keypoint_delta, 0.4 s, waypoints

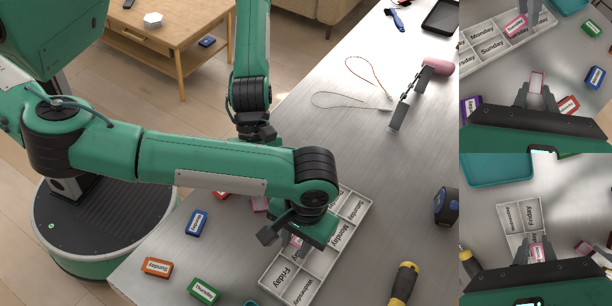R 114 679 352, -1 100 -2, -80 0 60, 27. L 53 709 496, 8 81 -58, -99 1 -13, 30. Camera 727, -1 76 65, 100 1 0

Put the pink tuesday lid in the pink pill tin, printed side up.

R498508497495500505505500497 L501500500505499500492499498
